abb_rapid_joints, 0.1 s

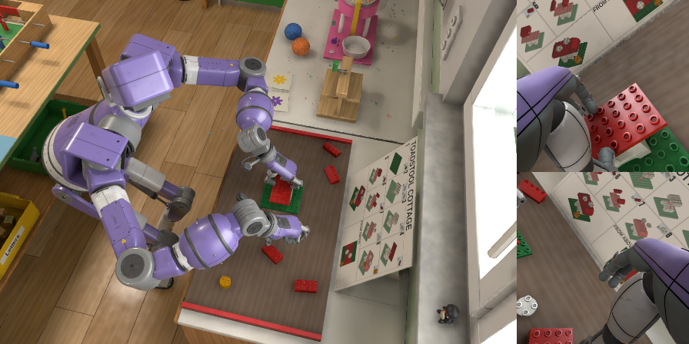R joints 108 54 -63 99 75 -69 12, 598 -202 130, 0 0 -100, 87 49 1, 76, tips 15 1 124, 24 93 125, 7 92 125, -10 40 66. L joints 111 28 -83 109 42 -88 79, 549 18 55, 0 0 -100, -100 1 0, 30, tips 16 -17 106, 16 -79 107, 6 -45 62, -10 -43 56. Torso joints 292. Base. Camera 664 -801 1290, -13 56 -81, 97 24 0
T_ROB_R: MoveAbsJ [108.2,54.2,-62.5,98.9,74.9,-68.5,12.1], vmax, fine, tool0;
T_ROB_R: g_MoveTo 75.9;
T_ROB_R: Set_thumb [15.1,1.3,124.2];
T_ROB_R: Set_index [23.8,92.6,125.4];
T_ROB_R: Set_middle [6.7,91.8,124.9];
T_ROB_R: Set_ring [-10.2,40.3,66.0];
T_ROB_L: MoveAbsJ [111.1,27.8,-83.1,109.4,42.5,-87.6,79.4], vmax, fine, tool0;
T_ROB_L: g_MoveTo 29.9;
T_ROB_L: Set_thumb [15.7,-17.3,106.4];
T_ROB_L: Set_index [16.0,-79.3,106.7];
T_ROB_L: Set_middle [6.4,-45.3,62.4];
T_ROB_L: Set_ring [-10.0,-42.8,55.7];
Set_torso [291.5];
Set_base [0.0,0.0,0.0];

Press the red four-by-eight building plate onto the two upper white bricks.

T_ROB_R: MoveAbsJ [108.3,54.2,-62.5,98.8,74.9,-68.6,12.1], vmax, fine, tool0;
T_ROB_R: g_MoveTo 76.1;
T_ROB_R: Set_thumb [15.1,1.4,125.0];
T_ROB_R: Set_index [23.7,92.8,125.4];
T_ROB_R: Set_middle [6.8,92.0,124.9];
T_ROB_R: Set_ring [-10.2,40.4,65.5];
T_ROB_L: MoveAbsJ [110.8,28.0,-83.4,110.0,41.7,-87.9,79.7], vmax, fine, tool0;
T_ROB_L: g_MoveTo 14.9;
T_ROB_L: Set_thumb [16.8,-24.7,105.2];
T_ROB_L: Set_index [17.7,-68.4,105.4];
T_ROB_L: Set_middle [6.5,-44.9,62.8];
T_ROB_L: Set_ring [-9.9,-42.4,56.0];
Set_base [0.1,0.1,0.0];
